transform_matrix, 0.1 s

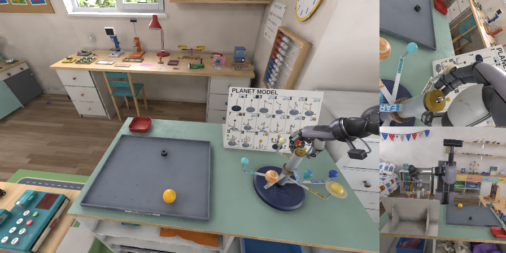R 435 -418 1029, -1 -1 -100, 82 57 -1, 34, tips 12 16 104, 20 63 105, 5 63 106, -8 34 53. Base. Head -8 41. Camera 133 -15 1441, 75 -10 -65, -14 -99 0
matrix: -0.566 0.825 -0.011 0.435 0.825 0.566 -0.005 -0.418 0.002 -0.012 -1.000 1.029; gripper: 0.034; thumb: 0.012 0.016 0.104; index: 0.020 0.063 0.105; middle: 0.005 0.063 0.106; ring: -0.008 0.034 0.053
base: 0.000 0.000 0.000
head: -0.139 0.714

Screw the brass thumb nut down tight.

matrix: -0.927 0.375 0.001 0.435 0.375 0.927 0.000 -0.418 -0.001 0.001 -1.000 1.030; index: 0.020 0.062 0.105; middle: 0.005 0.063 0.105; ring: -0.008 0.034 0.054
